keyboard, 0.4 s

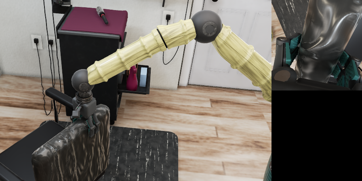R -153 891 945, 0 100 0, -82 0 58, 78. Camera 1700, 4 59 81, 100 -6 0

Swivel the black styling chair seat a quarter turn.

> d7 w26 q7 x10
